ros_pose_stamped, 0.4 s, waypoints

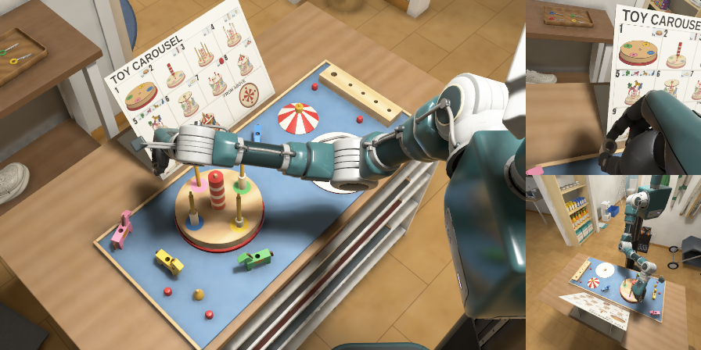R 611 -361 175, 36 9 -93, 23 -97 -1, 6, tips 15 32 124, 16 62 125, 6 44 69, -10 41 61, -22 40 55. Base. Camera 392 365 1193, -1 -56 -83, -100 2 1
pose: {position: {x: 0.6109, y: -0.3606, z: 0.1751}, orientation: {x: -0.976, y: -0.112, z: -0.187, w: 0.025}}
gripper: {position: 0.0056}
thumb: {thumb_x: 0.0148, thumb_y: 0.0324, thumb_z: 0.1244}
index: {index_x: 0.0157, index_y: 0.0625, index_z: 0.1254}
middle: {middle_x: 0.0065, middle_y: 0.0435, middle_z: 0.0688}
ring: {ring_x: -0.0098, ring_y: 0.0408, ring_z: 0.0612}
little: {little_x: -0.0215, little_y: 0.0403, little_z: 0.0552}
base: {forward: 0.0000, left: 0.0000, turn_left: 0.000}

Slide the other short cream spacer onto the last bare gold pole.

pose: {position: {x: 0.5577, y: -0.3777, z: 0.2111}, orientation: {x: -0.924, y: -0.329, z: -0.179, w: 0.073}}
gripper: {position: 0.0000}
thumb: {thumb_x: 0.0152, thumb_y: 0.0368, thumb_z: 0.1234}
index: {index_x: 0.0162, index_y: 0.0579, index_z: 0.1243}
middle: {middle_x: 0.0064, middle_y: 0.0435, middle_z: 0.0686}
ring: {ring_x: -0.0099, ring_y: 0.0401, ring_z: 0.0620}
little: {little_x: -0.0212, little_y: 0.0402, little_z: 0.0558}
base: {forward: 0.0001, left: -0.0001, turn_left: 0.000}
